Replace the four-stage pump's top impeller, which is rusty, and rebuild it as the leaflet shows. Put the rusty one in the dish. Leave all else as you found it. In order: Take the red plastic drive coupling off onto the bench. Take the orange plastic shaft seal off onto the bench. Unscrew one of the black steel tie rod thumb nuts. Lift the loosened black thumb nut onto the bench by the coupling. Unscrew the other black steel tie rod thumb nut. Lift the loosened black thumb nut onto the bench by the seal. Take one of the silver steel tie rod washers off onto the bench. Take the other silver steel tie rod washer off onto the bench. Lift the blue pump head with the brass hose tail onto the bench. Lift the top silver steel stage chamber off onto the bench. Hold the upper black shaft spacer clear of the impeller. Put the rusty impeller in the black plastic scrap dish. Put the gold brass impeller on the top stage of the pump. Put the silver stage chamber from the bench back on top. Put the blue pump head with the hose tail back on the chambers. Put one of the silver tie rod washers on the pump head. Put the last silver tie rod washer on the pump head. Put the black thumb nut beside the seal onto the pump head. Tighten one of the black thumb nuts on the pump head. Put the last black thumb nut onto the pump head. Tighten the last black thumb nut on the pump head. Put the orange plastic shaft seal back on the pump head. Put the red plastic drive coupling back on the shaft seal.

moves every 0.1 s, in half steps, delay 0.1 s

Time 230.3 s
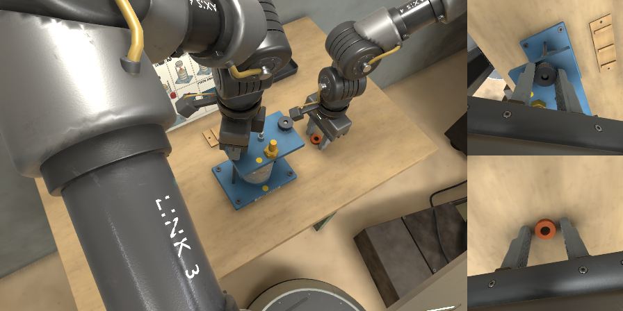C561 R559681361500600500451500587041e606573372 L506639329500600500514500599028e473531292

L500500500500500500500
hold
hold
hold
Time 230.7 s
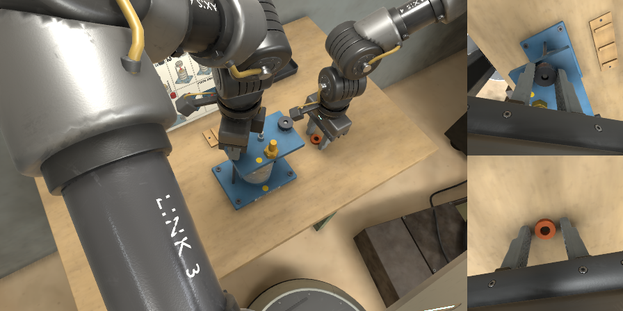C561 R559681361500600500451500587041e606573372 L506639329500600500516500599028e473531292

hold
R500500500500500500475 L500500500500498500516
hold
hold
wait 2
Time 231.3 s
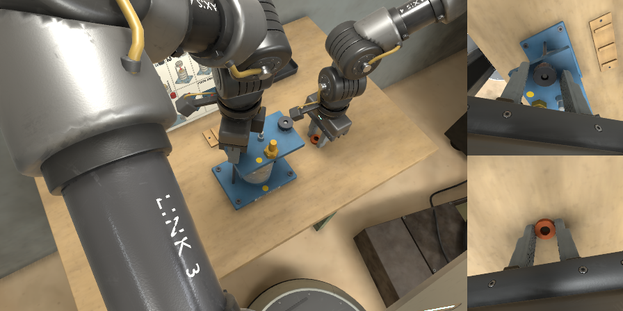C561 R559681361500600500451500587027e606573372 L506639329500600500515500599044e473531292

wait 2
L500492500
L500480500
L500464500
L500448500
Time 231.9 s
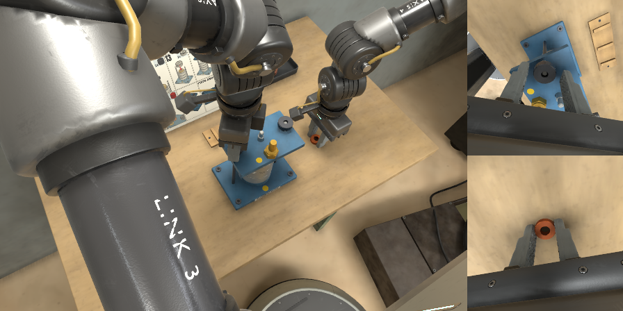C561 R559681361500600500451500587027e606573372 L506635329500600500515500599044e473528291

R500492500 L482460495500470500500
R500480500 L455486488500428500500
R498456499500494500500 L443512485500402500500
R494432498500486500500 L444528486501396498500e452530484
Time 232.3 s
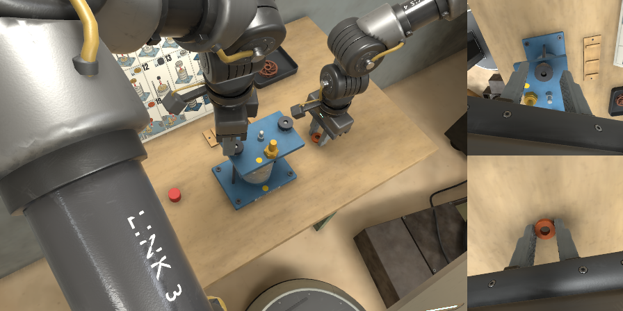C561 R559676361500600500449500586027e607569372 L499631327499600500471500596044e465527286

R491414496500478500500 L453534487500398500500
R488404492500470500500 L462532488500398500500
R485402487501464498500e491420489 L467530492500396500500
R474404482499460497500e484416484 L467532492500394500500
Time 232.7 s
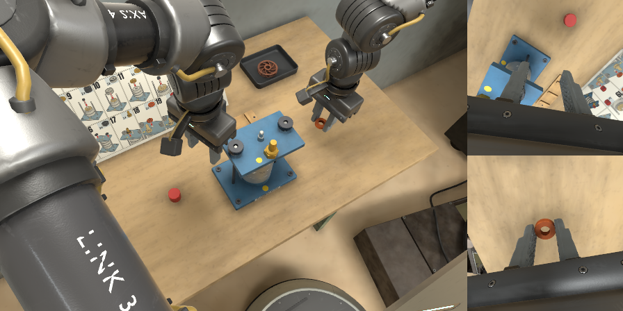C561 R557659360499600500435499576027e608559372 L490637325500600500418500557044e458533284

R463408477498456499500e476422479 L467534492500396500500
R453412473498454499500 L468534493502396501500
R446418465500454500500 L471534492500396500500
R439428461500454500500 L474534492500396500500e475538490
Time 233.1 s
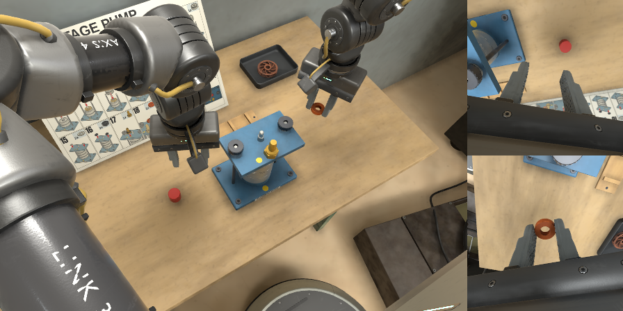C561 R549640354500600500414500551027e603542367 L483644324500600500402500483044e451542283

R430440457500454500500 L474538492500396500500e480540494
R424452452500458500500 L475538495502396501500e478540490
R420466450500462500500 L475540495502396501500e480546491
R417478451500466500500 L476544493500396500500e483550493
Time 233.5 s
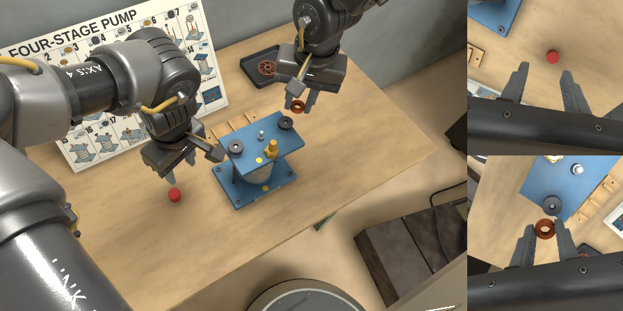C561 R534627345500600500402500520027e590532359 L478652322500600500442500419044e446551281

R426496456499472502500 L479546495500398500500e482548490
R443518463499480502500 L482550495500402500500e487548494
R467532477500488500500 L486548495500414500500e492552494
R487538494 L491544499500428500500e492548494
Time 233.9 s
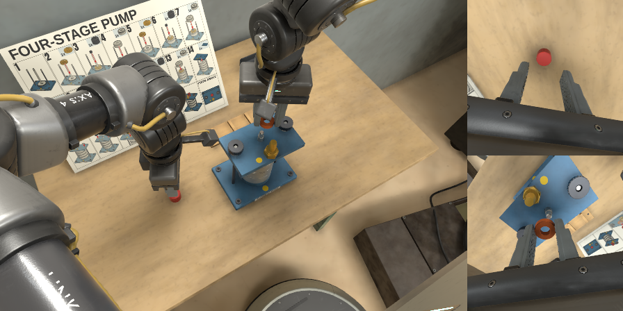C561 R519628336500600499400500502027e576532351 L473662321500600500512500401044e443561279

R500532500 L494542498500444500500e497538498
L497532501500458500500e501528503
L500522500500476500500
L499508497502490501500
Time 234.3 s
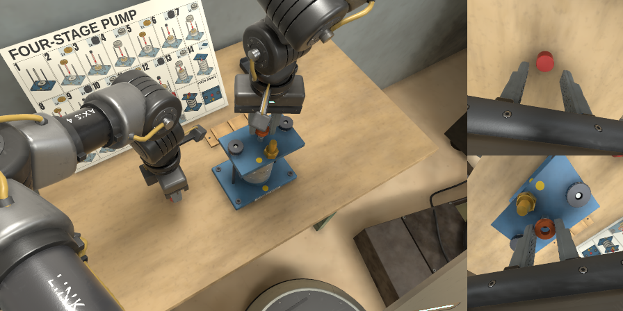C561 R519633336500600500400500501027e572536350 L472671321500600499548499413044e442570278

hold
hold
R500500500 L502500501
R500502500 L502502501498502499500
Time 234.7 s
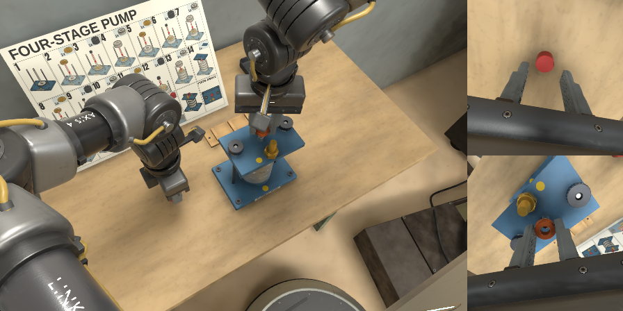C561 R519633336500600500400500501027e572536350 L472671321500600500550501414044e442571278

R500504500 L502506501498504499500
R500506500 L502508501
R500508500 L502508501
R500510500 L502506501
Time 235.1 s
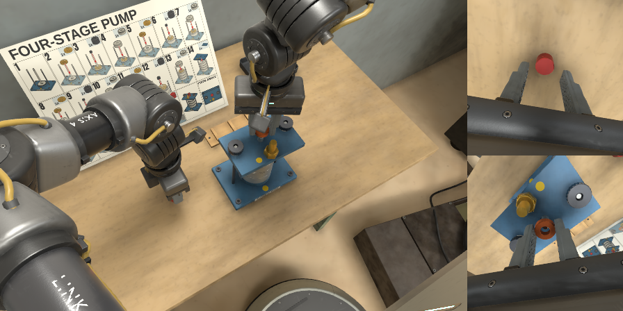C561 R519634336500600500400500501027e572536350 L472672321500600500549500413044e442572279

R500512500501500503500 L502506501
R500512500 L500508500
R501510498500500500500 L500510500
R500510500 L500510500
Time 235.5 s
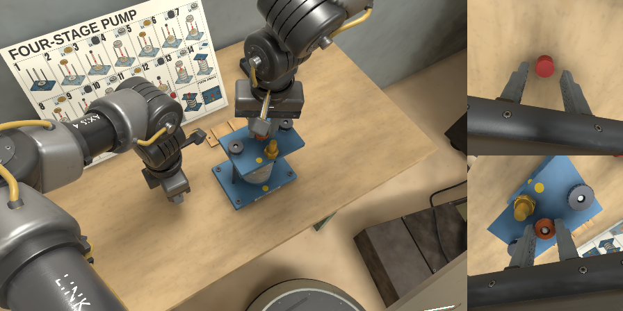C561 R519637336499600500400499501027e572538351 L472674321500600500549500413044e443573279

R500510500 L500510500
R500510500 L500510500
R500510500 L500510500
R500512500 L500510500
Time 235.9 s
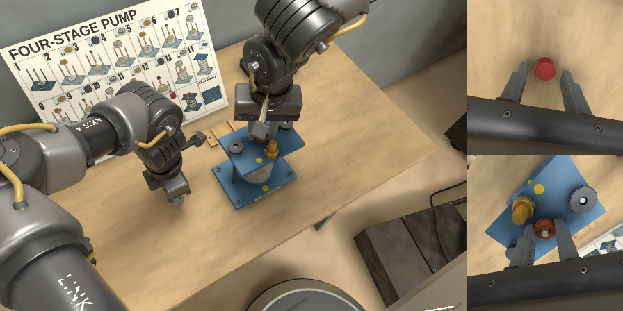C561 R519639336500600500400500501027e571540351 L472676321500600500549500413044e443575279

R500510500 L500510500
R500506500 L500510500
L501510498
R501502498 L501510498
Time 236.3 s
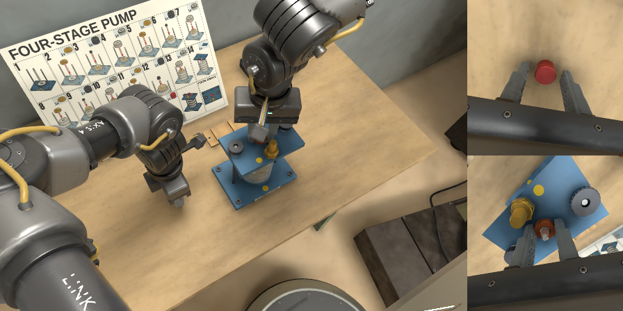C561 R519640336500600500400500501027e571541351 L472679321500600500549500413044e443576279

L500510500
hold
R500502500
hold
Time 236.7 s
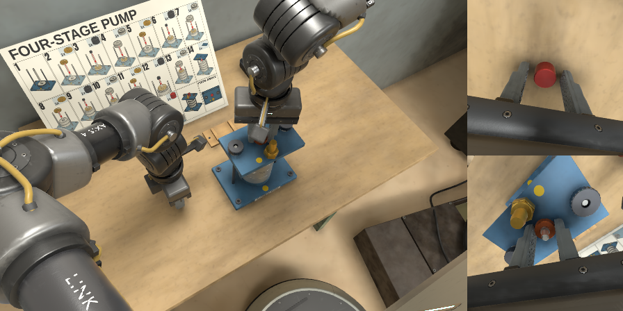C561 R519640336500600500400500501027e571541351 L472680321500600500549500413044e443577279

hold
R500502500500500500517 L500500500500500500472
hold
hold
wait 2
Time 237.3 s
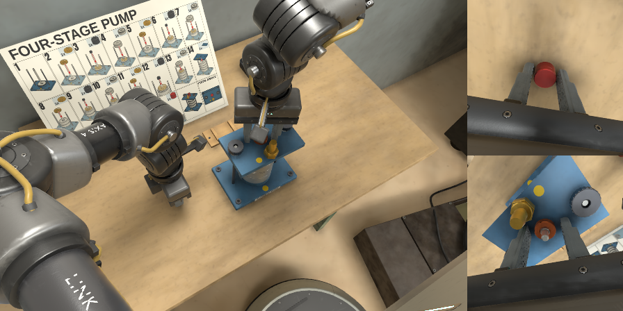C561 R519641336500600500400500501044e571541351 L472680321500600500549500413028e443577279

hold
R500496500 L500496500
R500484500 L500486500
R500468500 L502470501502502501500
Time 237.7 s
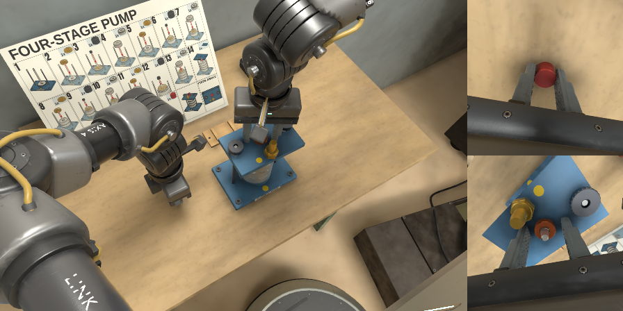C561 R519640336500600500400500501044e571541351 L472679321500600500549500413027e443577279

R501448498 L503444499502510501500
R512438503 L507422500500518500500e494440498
R543446522 L512406503498526499500e502428501
R573464543 L520400506497534501500e507424505
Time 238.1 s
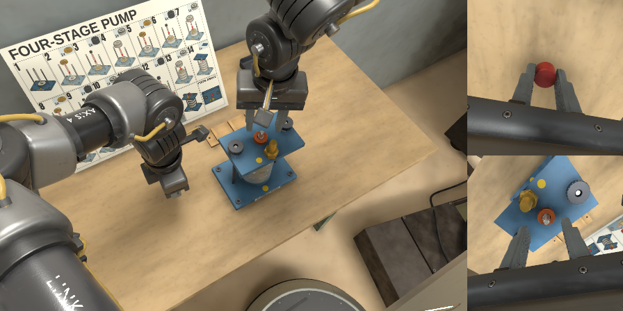C561 R520629337500600500400500501044e574534351 L473666321500600501540501409027e442569278

R589484551 L529400510499538502500e514428507
R594494555 L539404514500542500500e524428511
R592500553 L549412514498544499500
R590500552e590492528 L556414517498546499500
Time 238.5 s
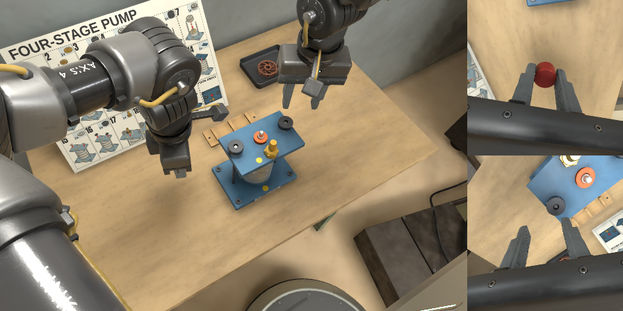C561 R541626349499600500400499501044e597530360 L481643324500600500508500400027e446550280

R590502552e589492522 L566424521500548500500
R590504552 L575434525500546500500
R589506551 L586444527500544500500
R582506547 L589458529500540500500
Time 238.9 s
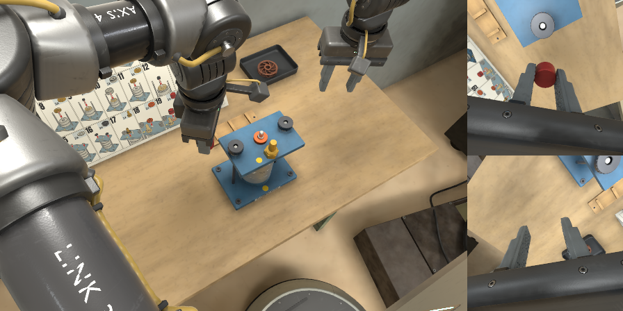C561 R558626358499600500400499501044e611529364 L495630328500600500478500402027e454541285

R571506541 L591472531500536500500
R556504531 L587488528500530500500e575486539
R540504523 L573508524500524500500e566498535
R528502516 L554524517500516500500
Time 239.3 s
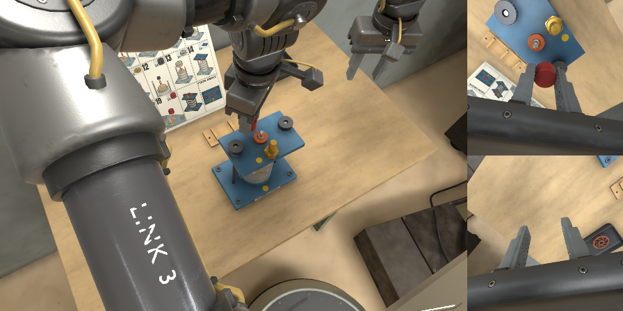C561 R573628367499600500400499501044e627531366 L514625334499600500454500411027e470536293

R513500509 L526536508501508498500
L505536503
L497522498
hold
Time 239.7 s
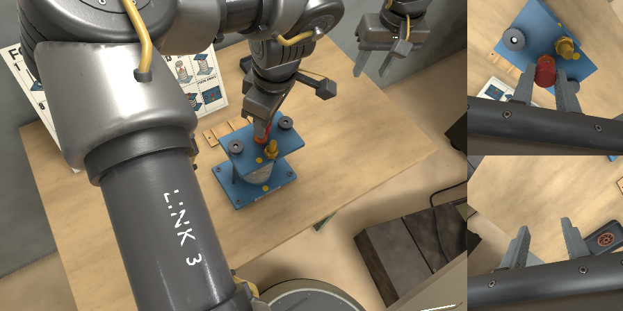C561 R575628368500600500400500501044e631531366 L519632336500600500449500414027e476541298

hold
hold
hold
hold
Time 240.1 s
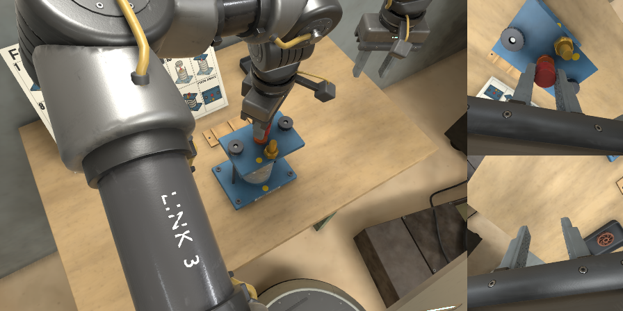C561 R575628368500600500400500501044e631531366 L519632336500600500449500414027e476541298

L497502501
L497504501
L500506500
L501508498
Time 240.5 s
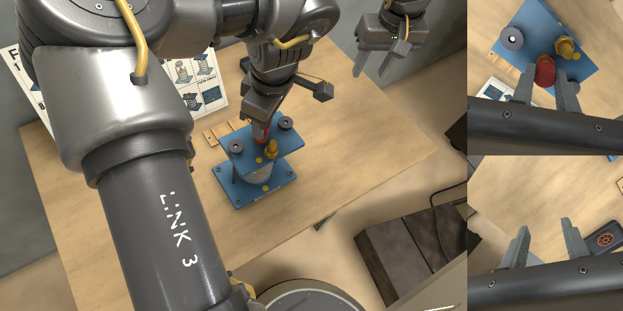C561 R575628368500600500400500501044e631531366 L519633336500600500449500414027e476541298

L501510498
L500510500
L500510500
L500512500
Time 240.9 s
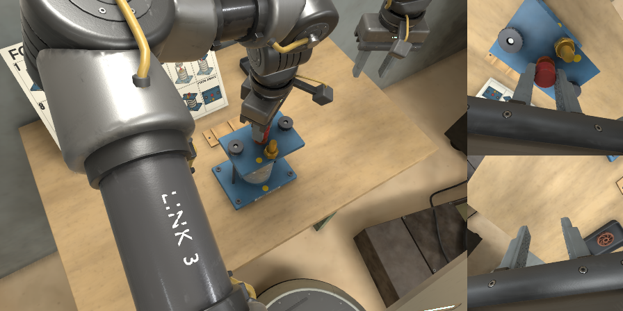C561 R575628368500600500400500501044e631531366 L519634336500600500449500414027e476542298

L500514500
L500514500
L500516500
L500518500
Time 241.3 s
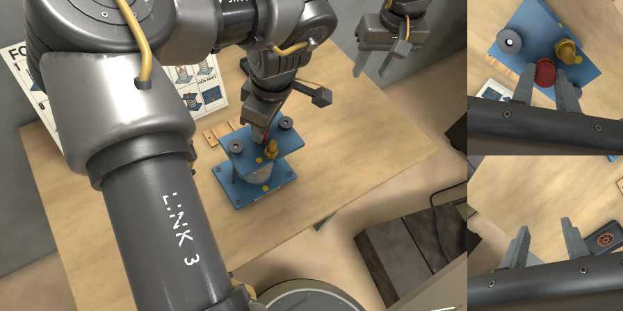C561 R575628368500600500400500501044e631531366 L519636336500600501449500414027e476543299

hold
L500508500
L500502500
L500498500
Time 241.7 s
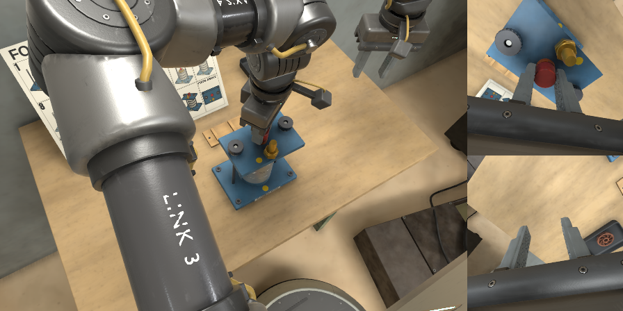C561 R575628368500600500400500501044e631531366 L519637336500600500449500414027e476544299

hold
hold
L500498500500500500517
hold
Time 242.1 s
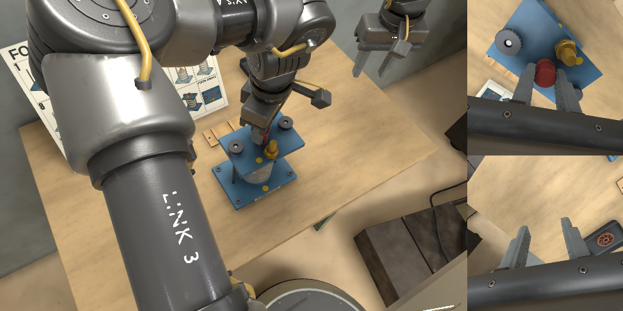C561 R575628368500600500400500501044e631531366 L519637336500600500449500414027e476544299

hold
hold
L500498500
L500480500
L498454499
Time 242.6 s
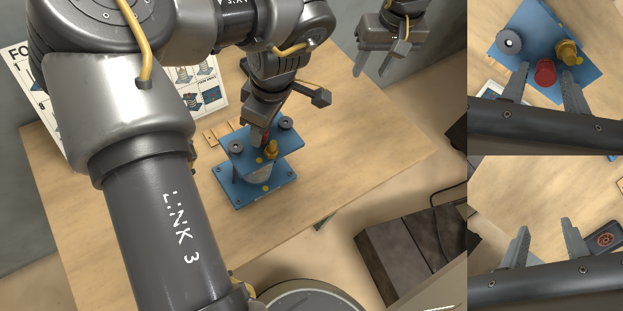C561 R575628368500600500400500501044e631531366 L519636336500600500449500414044e476544299

L476448486
L445458467
L420474455e429472449
L408488447
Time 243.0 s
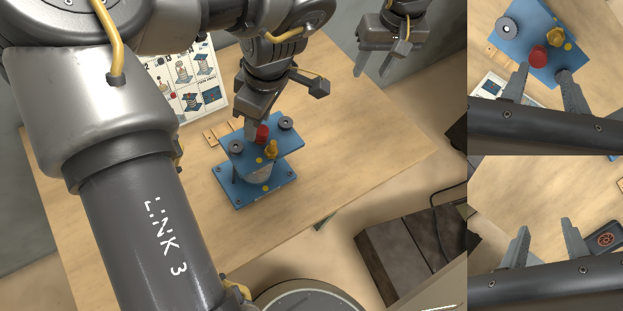C561 R576628368500600500400500501044e631531366 L514627333500600500449500414044e470537294

L408498447
L410500448
L411502449
L408502447
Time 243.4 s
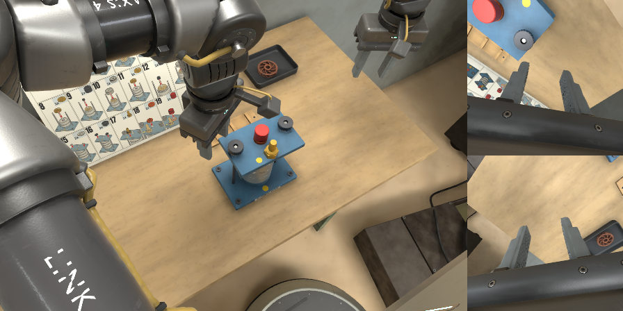C561 R575628368500600500400500501044e631531366 L491626321500600500449501414044e449536277

L410504448e441498430
L413506450
L424506455
L436504463
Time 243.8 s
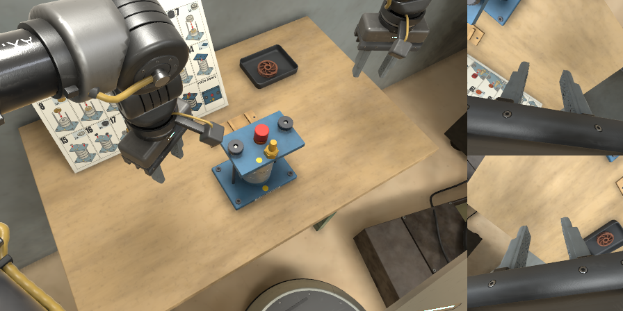C561 R575628368500600500400500501044e631531366 L472627310500600500449500414044e437536262

L452502472
L466504479
L479502488
hold
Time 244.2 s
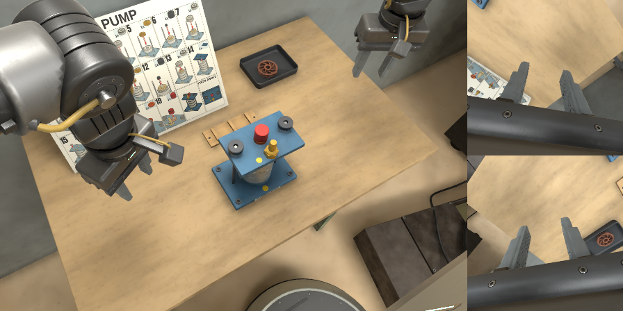C561 R575628368500600500400500501044e631531366 L463628305500600500449500414044e433538256

hold
hold
L500500500
hold
